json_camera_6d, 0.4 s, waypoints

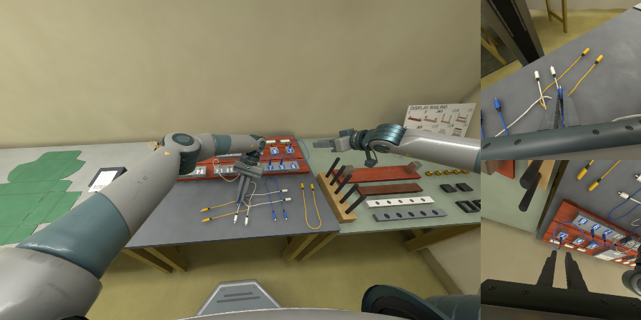R 350 -72 716, -31 -3 95, -91 28 -29, 21. L 1 174 737, -25 95 16, -92 -29 27, 10. Base. Camera 682, 0 -69 -73
{"right": {"position": [0.350, -0.072, 0.716], "rotation": [0.257, 0.959, 0.118, -0.915, 0.281, -0.290], "gripper": 0.021}, "left": {"position": [0.001, 0.174, 0.737], "rotation": [-0.307, 0.081, -0.948, -0.917, -0.290, 0.273], "gripper": 0.010}, "base": [0.000, 0.000, 0.000]}

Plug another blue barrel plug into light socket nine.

{"right": {"position": [0.350, -0.072, 0.716], "rotation": [0.258, 0.959, 0.118, -0.915, 0.281, -0.290], "gripper": 0.021}, "left": {"position": [0.043, 0.090, 0.705], "rotation": [-0.411, 0.326, -0.851, -0.903, -0.273, 0.332], "gripper": 0.000}, "base": [0.000, 0.000, 0.000]}
